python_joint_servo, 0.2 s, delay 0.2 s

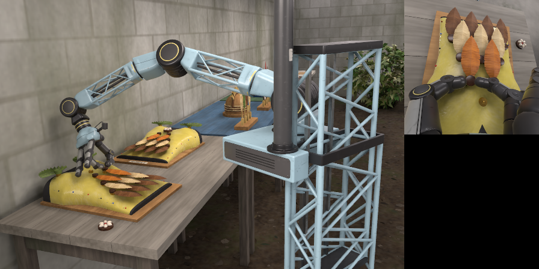R joints -19 70 35 57 -16 93 -74, 629 460 902, -57 -15 -81, -47 87 17, 16, tips 0 -23 158, 30 125 157, 0 17 161, -30 120 161. Torso joints 530. Base. Camera -791 1042 1399, 77 -58 -25, -61 -79 -4
arm.servo_j([-0.334, 1.222, 0.612, 0.999, -0.283, 1.615, -1.293])
arm.gripper.move(0.016)
arm.move_thumb(0.000, -0.023, 0.158)
arm.move_index(0.030, 0.125, 0.157)
arm.move_middle(0.000, 0.017, 0.161)
arm.move_ring(-0.030, 0.120, 0.161)
torso.move(0.530)
base.move(0.000, 0.000, 0.000)

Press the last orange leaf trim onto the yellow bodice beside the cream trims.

arm.servo_j([-0.336, 1.229, 0.610, 0.996, -0.285, 1.608, -1.295])
arm.gripper.move(0.001)
arm.move_thumb(0.000, -0.015, 0.154)
arm.move_index(0.030, 0.126, 0.156)
arm.move_middle(0.000, 0.004, 0.154)
arm.move_ring(-0.030, 0.124, 0.157)
